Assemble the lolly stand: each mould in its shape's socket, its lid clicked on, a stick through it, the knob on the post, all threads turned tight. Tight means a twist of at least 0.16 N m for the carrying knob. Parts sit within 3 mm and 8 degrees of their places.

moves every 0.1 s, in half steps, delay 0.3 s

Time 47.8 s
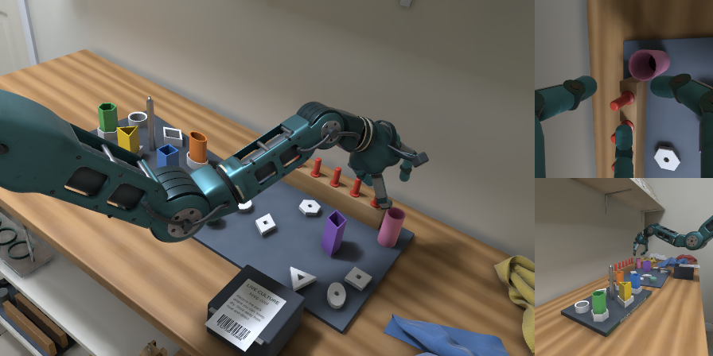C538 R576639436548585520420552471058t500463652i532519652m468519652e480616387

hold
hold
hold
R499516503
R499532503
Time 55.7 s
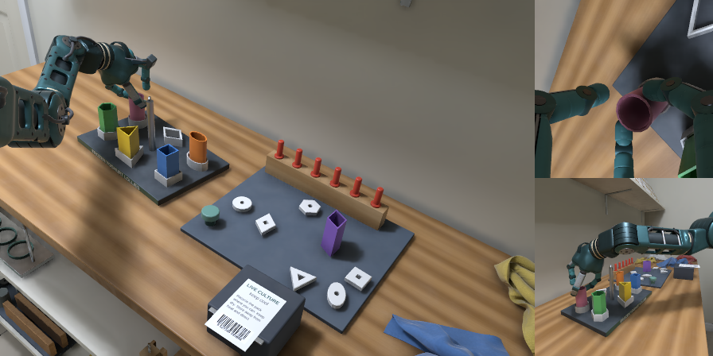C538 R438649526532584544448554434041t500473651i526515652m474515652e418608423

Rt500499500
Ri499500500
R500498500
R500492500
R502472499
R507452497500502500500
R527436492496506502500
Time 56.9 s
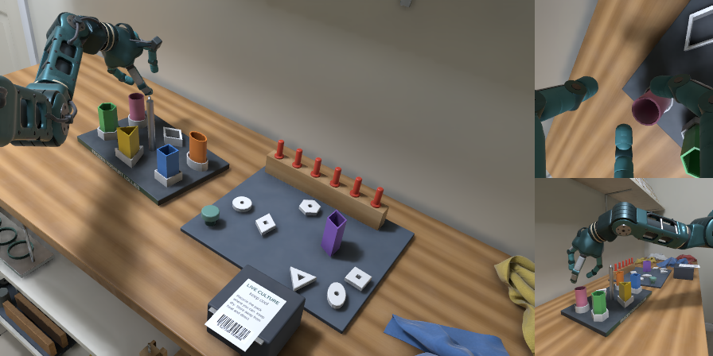C538 R443636524532585541445552434057t500464652i532518653m468518653e420608424

R598508414489522509500
R597512412489522509500
R598512414490524511500
R598514414489524514500
R598512414489526514500
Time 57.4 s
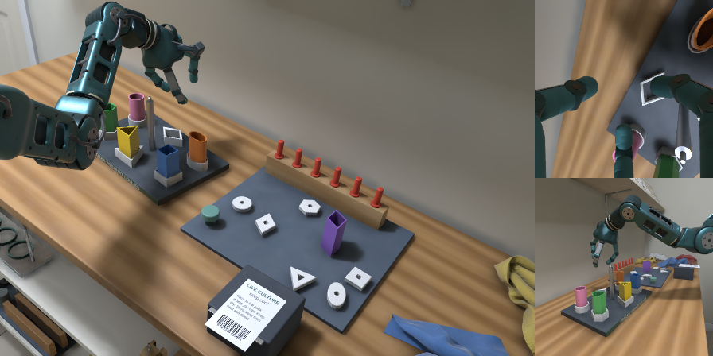C538 R468632504530591528430541441057t500464652i532518653m468518653e432615418

R598512414490526513500
R597510412492526512500
R597512412492526512500
R597512412493528514500
R598512414493528514500
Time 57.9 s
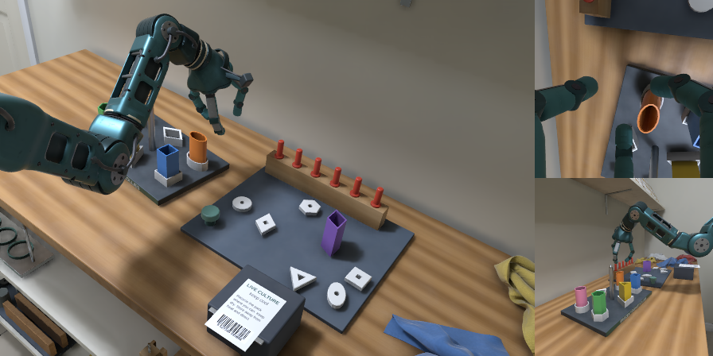C538 R494636480524596514415527456057t500464652i532518653m468518653e446619411

R598512414493528514500
R597512412495528513500
R597512412497526512500
R597512412499526512500
R594510415498526510500
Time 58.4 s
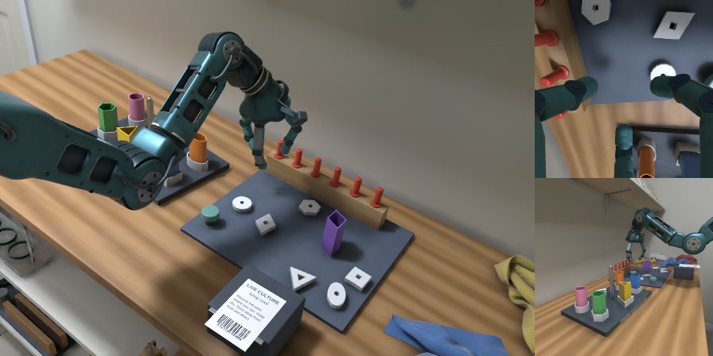C538 R519639456513599503403513477057t500464652i532518653m468518653e461618404

R587510420499526507500
R575510432501520506500
R557508447500516504500
R532502469
R510500489
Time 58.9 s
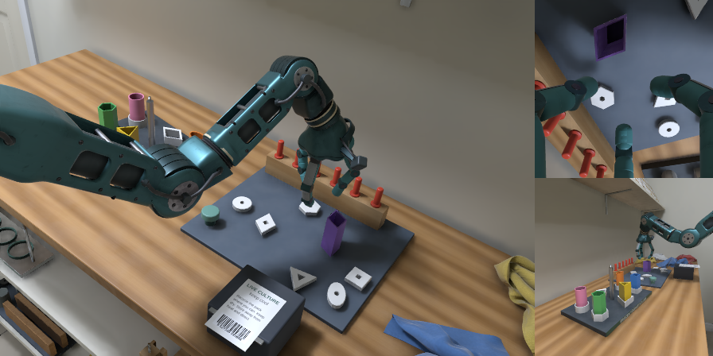C538 R543642433502600500400502501057t500464652i532518653m468518653e477613396

hold
hold
R499500503500500500500
R500502500t500502500i497498500m503498500
R501516502i497498499m504498499
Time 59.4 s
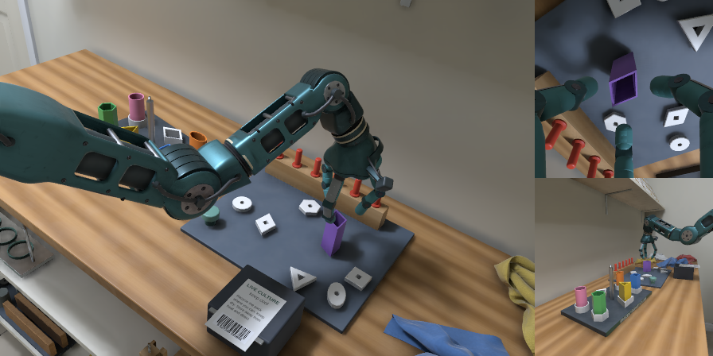C538 R551643425500600500400500508057t500464652i532518653m468518653e482610392

R501530502t500506499i492496498m508495498
R501540502t500500501i499499500m502499500
R500540500t500503499i495497499m505497499
R500534500t500499501i502501501m498501501
R500522500
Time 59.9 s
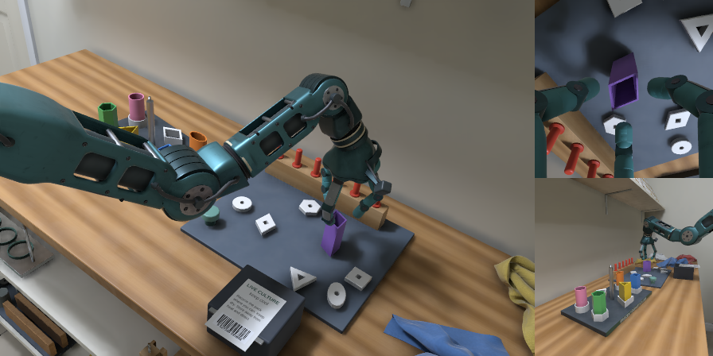C538 R551647426500600500400500508049t500466652i528516652m472516652e481611392

R500510500m497502501
Rm498501500
hold
hold
Rt500507500i495497500m505497500
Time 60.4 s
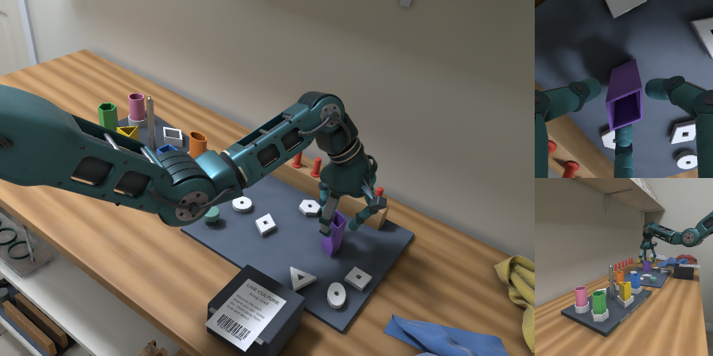C538 R551654426500600500400500508048t500467653i528516652m472516653e480612391

Rt500512500i491495500m510494500
Rt500512499i490494500m510494500
Rt500504498i495497498m505497498
Rt500506497i491495496m507496496
Rt500510495i487493493m511493494
R495488504500498500500
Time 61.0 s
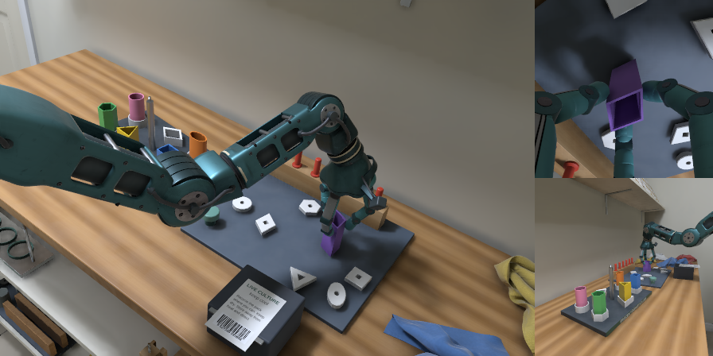C538 R551654426500600500400500508034t500475653i523513653m478513653e480613391

R490464511500496500500i489493495m510494496
R473450534500490500500
R450454561500484500500
R431464582500478500500
R423470593501474502500
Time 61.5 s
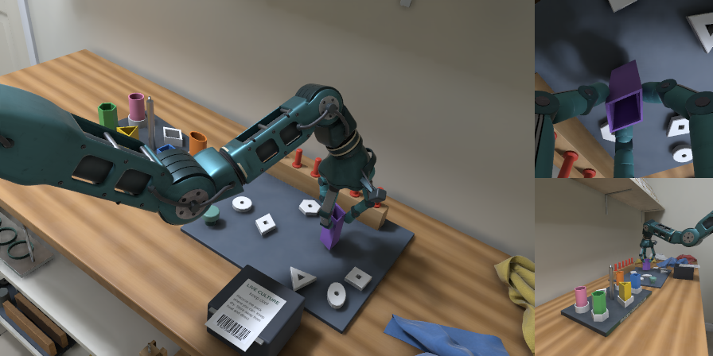C538 R550649427500600500400500506032t500475652i521512652m479512651e480612392

R420474596499472503500
R420476596498474501500
R418478597500474500500
R418478597503472501500
R418478597501472502500
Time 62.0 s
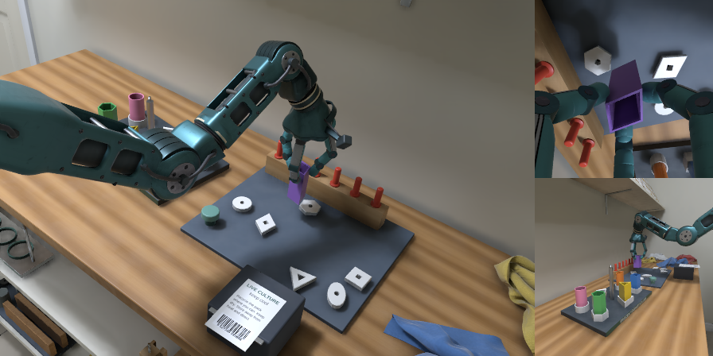C538 R531641450500600500401500484032t500476652i521512652m479512651e473610402

R420476596500474500500
R418476597500474500500i489492495m509494496
R418478597500476500500i490492495m509494496
R417482595503476501500i490492495m509494496
R411488591503476501500i490492495m509494496
